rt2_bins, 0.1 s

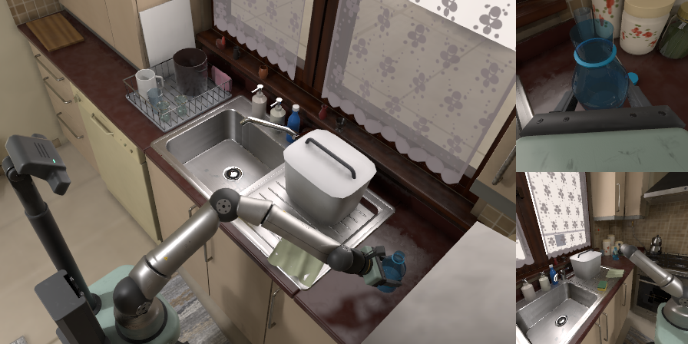R 679 -466 111, 70 -49 -52, -58 -82 0, 74. Camera -153 -672 1363, 47 47 -75, 73 -68 4

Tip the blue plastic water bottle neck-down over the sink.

0 130 123 121 128 128 127 105
